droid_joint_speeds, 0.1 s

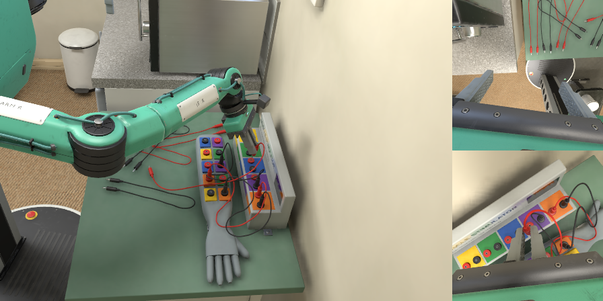R joints 84 4 -90 64 56 -78 75, 773 33 188, 48 -8 -87, -18 -98 -1, 11. L joints 118 77 -79 137 -57 110 -114, 320 328 411, 0 0 -100, 0 -100 0, 110. Torso joints 675. Camera 731 -821 931, -2 74 -67, 99 12 10

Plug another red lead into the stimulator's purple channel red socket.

[-0.20, 0.17, -0.23, 0.27, -0.65, 0.53, 0.11, 1.00, 0.00, 0.00, 0.00, 0.00, 0.00, 0.00, 0.00, 0.00, 0.001]
